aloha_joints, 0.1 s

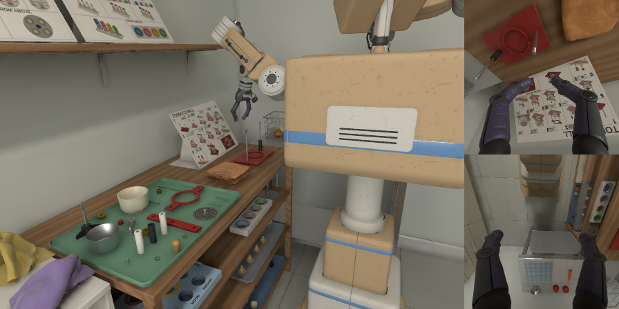R joints 141 -10 -100 90 -68 49 106, 282 15 329, 0 0 -100, 0 100 0, 126, tips 0 -74 146, 0 74 147. L joints -21 130 3 102 -61 14 97, 350 588 231, 12 28 -95, -93 37 0, 32, tips 0 24 146, 0 -24 146. Torso joints 542. Base. Camera -858 -41 518, 82 46 -33, 48 -88 -5
[-0.365, 2.271, 0.055, 1.774, -1.063, 0.240, 1.694, 0.25, 0.000, 0.024, 0.146, 0.000, -0.024, 0.146, 2.462, -0.181, -1.745, 1.571, -1.182, 0.857, 1.851, 1.00, 0.000, -0.074, 0.146, 0.000, 0.074, 0.147, 0.542, 0.000, 0.000, 0.000]

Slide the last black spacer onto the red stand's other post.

[-0.375, 2.275, 0.059, 1.767, -1.061, 0.242, 1.694, 0.25, 0.000, 0.024, 0.146, 0.000, -0.024, 0.146, 2.460, -0.182, -1.751, 1.566, -1.180, 0.859, 1.845, 1.00, 0.000, -0.074, 0.146, 0.000, 0.074, 0.147, 0.542, -0.048, 0.006, 0.003]
